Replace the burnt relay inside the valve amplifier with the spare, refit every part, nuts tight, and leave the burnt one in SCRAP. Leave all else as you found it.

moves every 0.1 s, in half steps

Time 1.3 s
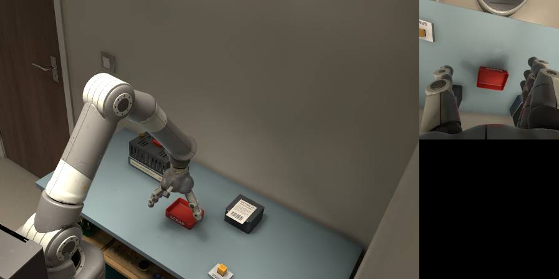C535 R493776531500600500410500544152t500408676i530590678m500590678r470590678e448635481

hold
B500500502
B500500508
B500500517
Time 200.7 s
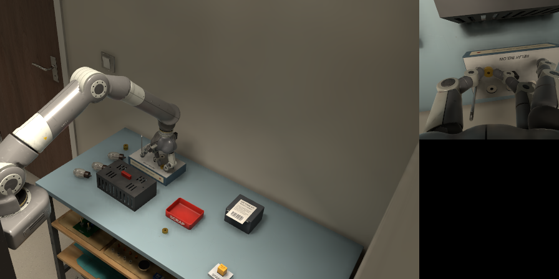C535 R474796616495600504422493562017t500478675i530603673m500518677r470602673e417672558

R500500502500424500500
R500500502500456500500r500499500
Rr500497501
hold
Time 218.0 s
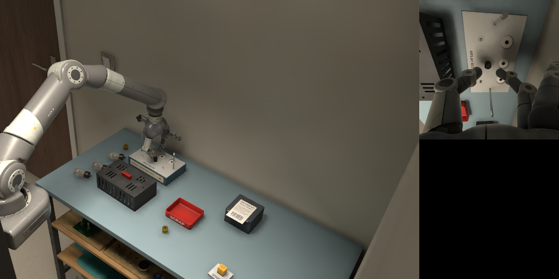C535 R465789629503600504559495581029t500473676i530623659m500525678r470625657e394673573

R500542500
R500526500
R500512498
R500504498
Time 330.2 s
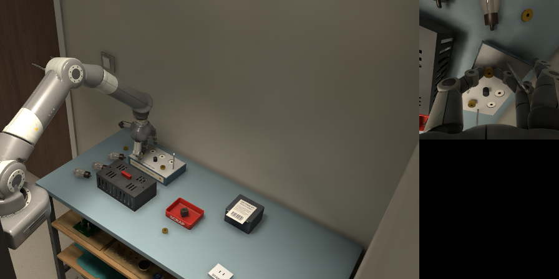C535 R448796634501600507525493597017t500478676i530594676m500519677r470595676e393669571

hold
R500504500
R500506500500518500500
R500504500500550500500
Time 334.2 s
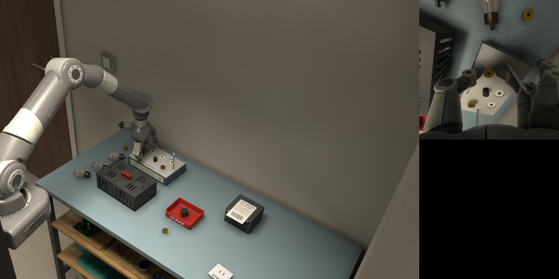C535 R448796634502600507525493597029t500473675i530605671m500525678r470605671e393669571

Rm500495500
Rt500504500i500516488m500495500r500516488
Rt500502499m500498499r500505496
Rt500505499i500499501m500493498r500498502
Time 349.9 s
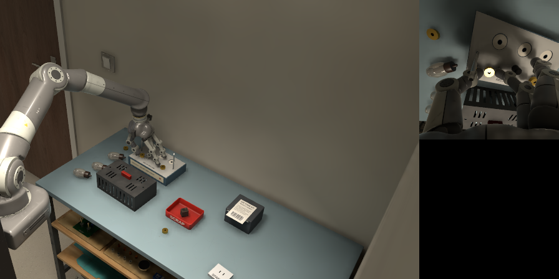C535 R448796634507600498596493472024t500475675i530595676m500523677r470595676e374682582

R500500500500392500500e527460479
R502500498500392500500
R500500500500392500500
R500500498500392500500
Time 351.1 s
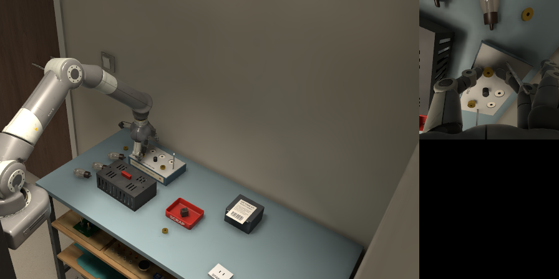C535 R448796634502600507525493597028t500473675i530611667m500525678r470612667e392670571

hold
Rt500503501i500513490m500496501r500512490
Rt500504501
Rt500504500m500496500
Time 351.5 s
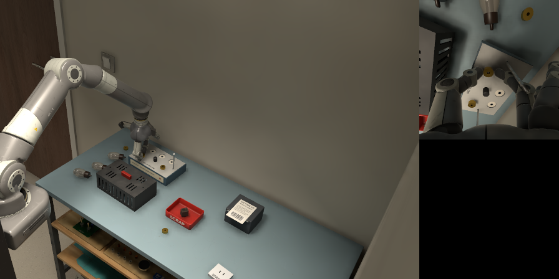C535 R448796634502600506525493596023t500475676i530623659m500522678r470622659e392670571

Rt500503499i500503498m500496499r500503497
Rt500505498i500496503m500493497r500498501
Rt500509497i500493506m500488495r500493506
R500502502502516500500t500509497i500491507m500487495r500492506
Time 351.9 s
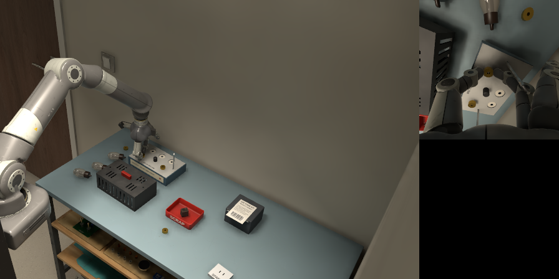C535 R448796634502600506527493596019t500477675i530616664m500519677r470620661e392670571

R500502500500548500500t500510497i500494505r500492506
R500502500500578500500t500509497i500496503r500492506
R500500500500598500500i500498501r500492505
R500500500500608500500i500498501r500492505
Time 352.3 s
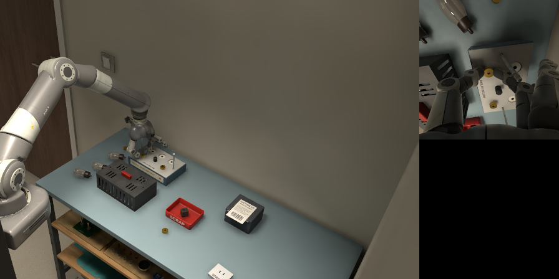C535 R448796634505600504578494562018t500477675i530609669m500519677r470609669e385672575

R500500500500610498500i500498501r500492505
R500500500500610498500i500495503r500492505e452538528
R500502500500610500500i500494503r500492505
R500502500500610500500
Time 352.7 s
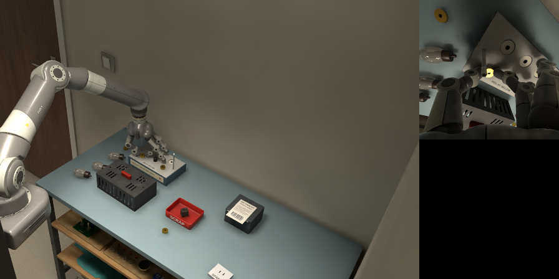C535 R449796635507600499598493482018t500478675i530604672m500519677r470600674e376680581

R500500500500608500500i500495502r500496502
R498500500500600500500i500494503r500498500
R498500500500586500500
R498500500500560500500i500494502r500498501
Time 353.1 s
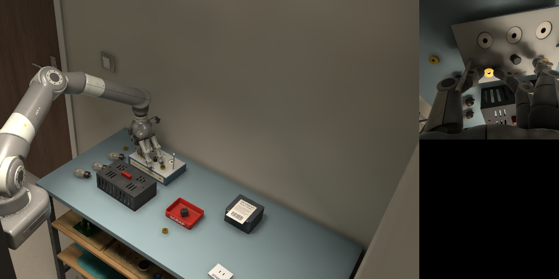C535 R449796634504600495563493423018t500478675i530598675m500519677r470597675e372689584

R498500500500526500500
R496500499500506500500
hold
hold
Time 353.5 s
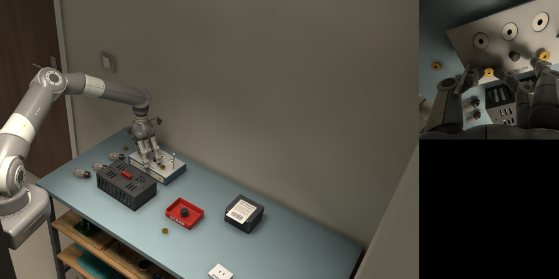C535 R449796634504600494557493418018t500478675i530594676m500519677r470595677e372690585

R498500500500494500500t500504499m500493498
R498498500500486500500t500499500m500499500e498496500
R496498499500462500500t500498500m500501500
R498500500500434500500t500497500m500502500
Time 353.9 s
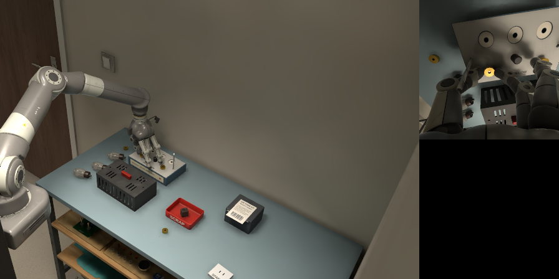C535 R448796634505600495573493432022t500476675i530594676m500522678r470595677e371688584

R500500498500410500500t500497500m500503499
R500500500500396500500i500502499r500502499e518460484
R500500500500392500500t500498500i500504498m500502500r500504498
R500500498500392500500t500498500
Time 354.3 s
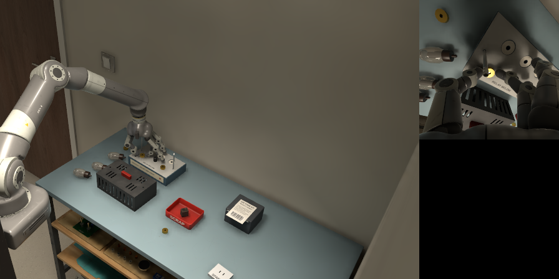C535 R448796635507600501600493504026t500474675i530596675m500524677r470597675e375680581

R500500498500394500500i500502499
R500500498500394500500
R500500500500392500500i500504499r500504498e543474477
R502500500500394500500
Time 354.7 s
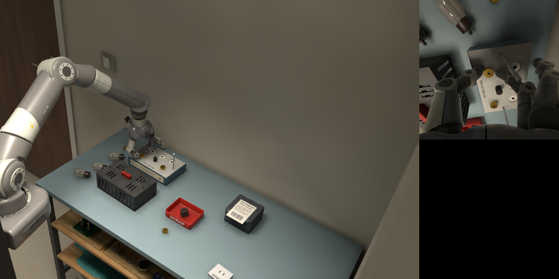C535 R448796635505600506565493576028t500473675i530600673m500524677r470601674e384672575

R502500500500406500500i500509495r500509495
R502500498500426500500i500507496
R500500500500458500500t500499501
R500500500
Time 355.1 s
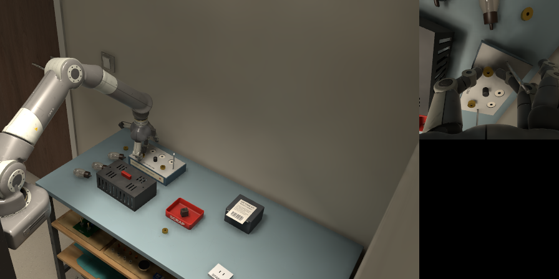C535 R448796635502600507524493597028t500473675i530607670m500524677r470608670e392669571

hold
hold
hold
Rt500503501i500517487m500497501r500517487
Rt500504500
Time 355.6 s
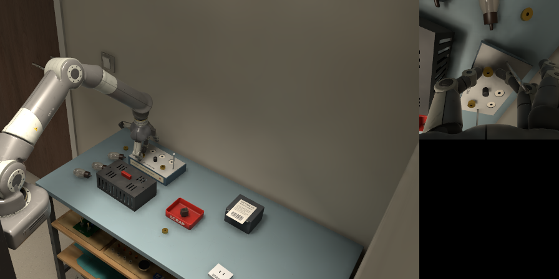C535 R448796634502600507525493597027t500473676i530611667m500524678r470612667e392669571

R500502500t500505500m500496500
Rt500503499i500504497m500496499r500503497
Rt500506498i500498502m500492497r500497502
Rt500509497i500494505m500487495r500493506
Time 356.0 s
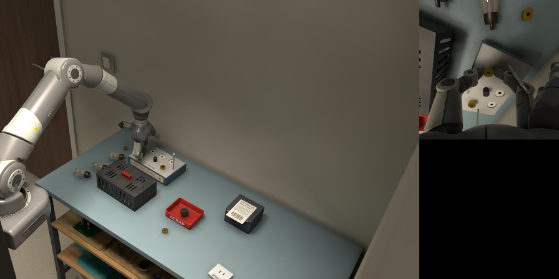C535 R448796634502600507525493596020t500476676i530623658m500520678r470623658e392669571

R500502502500504500500t500509497i500492506r500492506
R500502500500532500500t500510497i500492506m500488496r500492506
R500502500500564500500i500492506r500492506
R500502500500590500500i500492505r500492505
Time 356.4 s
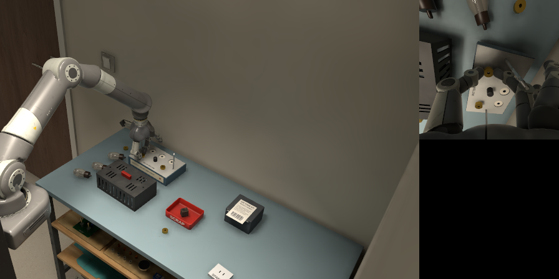C535 R448796634503600506548493587018t500477675i530614665m500519677r470613666e389670573

R500502502500604500500i500492505r500492505
R500500502500608500500i500492505m500487495r500492505e446532529
R500500500500610500500i500493504r500492505
R500502500500610498500i500493504r500492505
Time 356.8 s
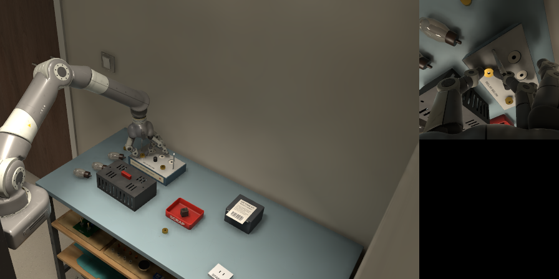C535 R448796634506600502597494525018t500478675i530604671m500519677r470603672e379677579

R500502500500610498500i500493504r500493503
R500500500500610500500
R498500500500608500500i500494503r500497501
R498502500500594500500
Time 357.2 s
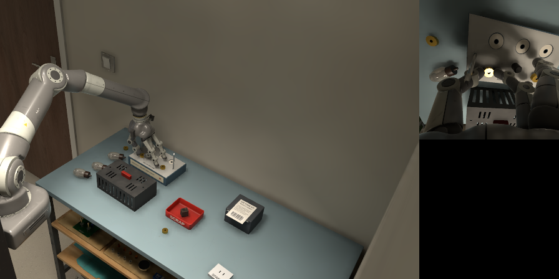C535 R449796634506600496583493444018t500478675i530597675m500519677r470596675e372686583

R498500500500576500500
R498502500500542500500
R498502500500512500500
hold
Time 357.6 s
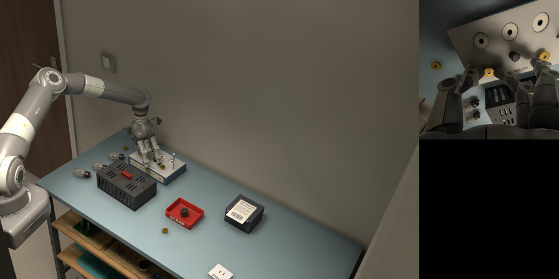C535 R449796634505600494558493419018t500478675i530595676m500520677r470596676e371690585

hold
R498500500500496502500t500504499m500493498
R498498500500486500500t500499500m500499500
R498498500500460500500t500498500m500501500e496490497
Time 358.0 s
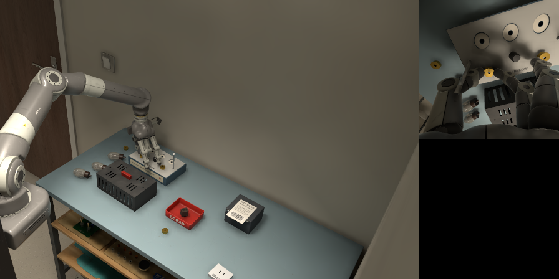C535 R449796634505600494561493421020t500477676i530595676m500520678r470596676e372689584

R496498497500434500500t500497500m500503500
R498500500500412500500t500496500m500503500
R502500500500398500500t500497500
R502500498500392500500
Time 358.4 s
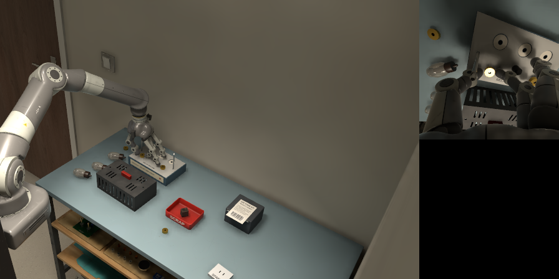C535 R448796634507600498596493472026t500474675i530595676m500524678r470596676e374683582

R500500498500392500500
R500500500500392500500t500499500
R500500500500392500500
R500502498500392500500t500499500i500504498r500504498
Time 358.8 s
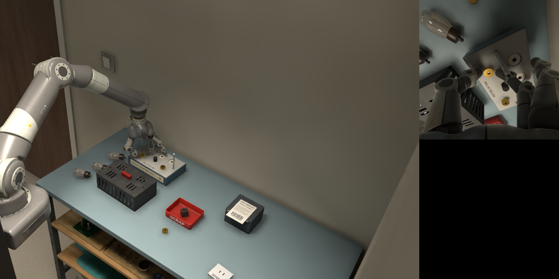C535 R448796635506600504585493553027t500474675i530595676m500524678r470596676e382674577

R500502498500396500500e543480477
R502502498500408500500
R502500500500426500500t500498500
R502500500500458500500
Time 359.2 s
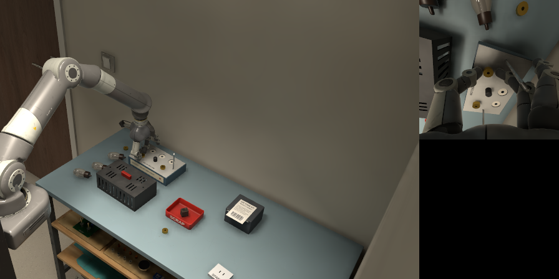C535 R448796635502600507530493595027t500473675i530598674m500524678r470599674e391670572

hold
hold
Rt500499501
Rt500502501i500527482m500496500r500525483
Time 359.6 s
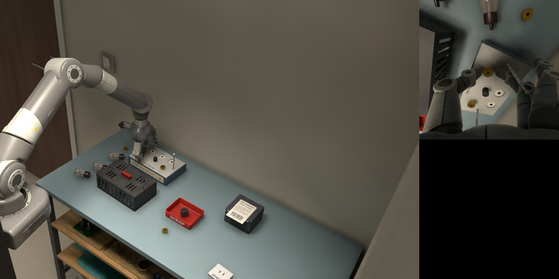C535 R448796635502600507525493597029t500472675i530598674m500524678r470599674e392670571

Rt500503501
Rt500504500i500520486m500496500
Rt500505500
R500502500t500503499i500500499m500496499r500502499
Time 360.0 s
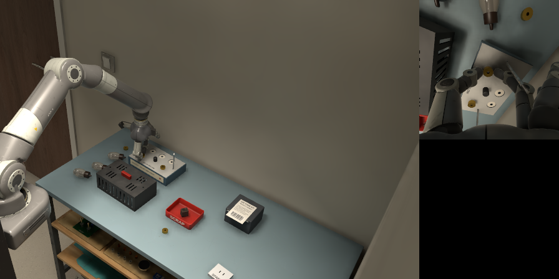C535 R448796634502600507525493596022t500475676i530625657m500520678r470623658e392670571

Rt500507498i500496503m500489496r500496504
Rt500510496i500493506m500483493r500493506
Rt500511496i500492506r500493506
R500502500500504500500i500492506m500484494r500492506
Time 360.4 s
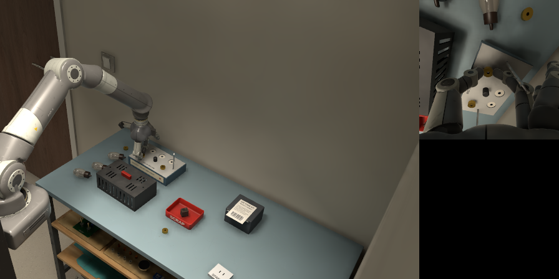C535 R448796634502600507525493596018t500477675i530618662m500518677r470618662e392670571

R500500500500532500500t500509497i500492506m500487495r500492506
R500500500500564500500t500505499i500492505m500492498r500492506
R498502500500588500500i500492505m500493498r500492505
R498502500500604500500t500506498i500492505m500492497r500493504
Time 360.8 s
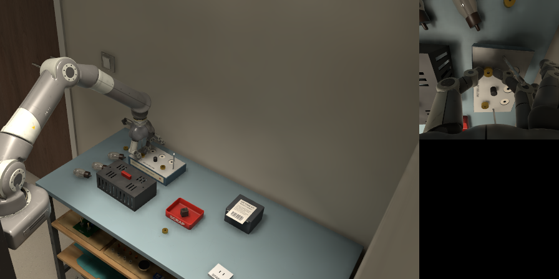C535 R448796635504600506564493577017t500477675i530608669m500518677r470609669e386671574

R500502500500610500500t500507498i500492505m500489496
R500502500500610500500i500492505m500487495r500494503e452538530
R498502500500610500500t500508497i500493504m500485495r500494503
R498502500500608500500t500509497m500484494r500494503
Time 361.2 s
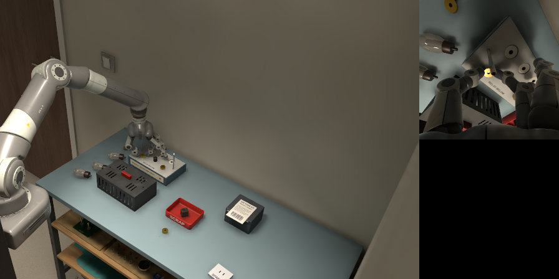C535 R449796635507600501600493503017t500478675i530599675m500518677r470601673e376679580

R498502500500608500500r500495502
R498502498500608502500r500496502
R498502500500596502500i500499500r500497501
R496502499500576500500r500498501
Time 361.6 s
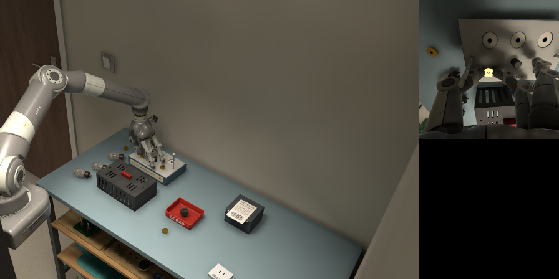C535 R449796634505600496572493431016t500478675i530596676m500518677r470596676e372688584

R496502499500542500500e493524509
Ri500499500
hold
hold
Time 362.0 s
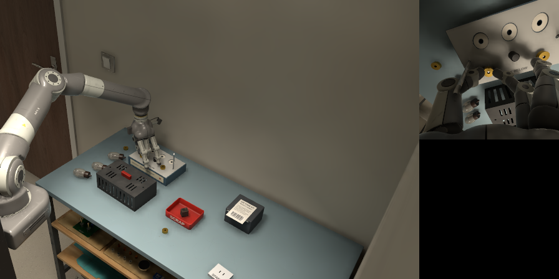C535 R449796634504600495558493419016t500478675i530595676m500518677r470595676e371690585

R496500501500496500500t500504499m500492498
R496498501500488500500t500501500i500501500m500499500
R496500499500462502500t500498500m500501500
R498502500500434502500t500497500m500502499
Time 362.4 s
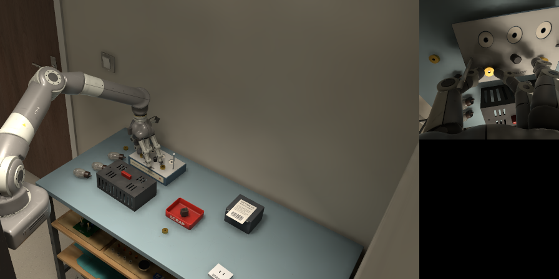C535 R448796634505600495573493432020t500477675i530596676m500520678r470595676e371689584

R500502500500410500500t500495500m500502499
R500500500500396500500t500496500m500502500
R498498500500392500500m500502500
R500500498500392500500m500501500
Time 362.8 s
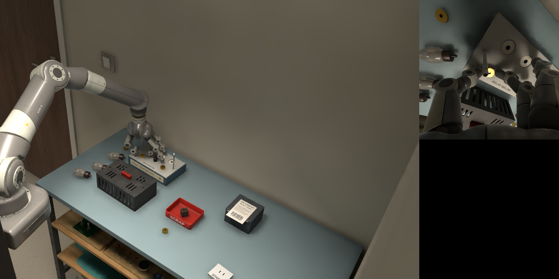C535 R448796635507600500600493503026t500473675i530596676m500523678r470595676e376680581

R500500498500392500500i500514492m500503500r500515492e533464478
R500500500500392500500m500502500
R500500500500392500500i500515491r500515491
R502500498500396500500r500508495
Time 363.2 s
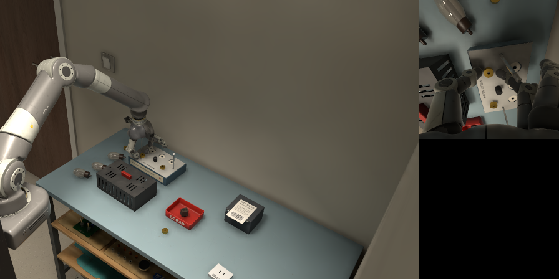C535 R448796635505600506565493576028t500473675i530611667m500525678r470611668e384672575

R502500498500408500500i500505497r500505496
R500500500500426500500t500499501i500504497r500504497
R500502500500458502500i500506495r500507495
Rm500501500
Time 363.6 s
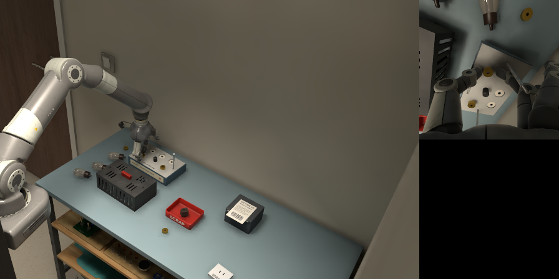C535 R448796635501600507525493597029t500473675i530617663m500525678r470618662e392670571

R500502500500500500500i500504497
Rt500499500
Rt500498500
Rt500503500i500504496m500497500r500505496
Rt500504500m500496500
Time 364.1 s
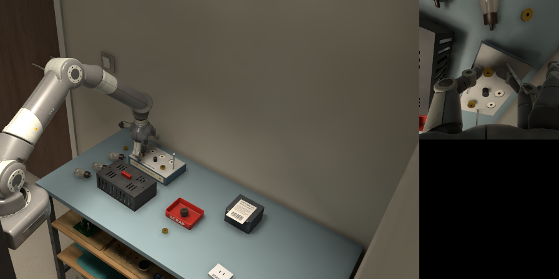C535 R448796635502600507525493597029t500473675i530621660m500525678r470621660e392670571

R500502500500500500500i500504497
Rt500504500m500496500
Rt500502499i500499501m500497499r500499500
Rt500505498i500496504m500492497r500496503
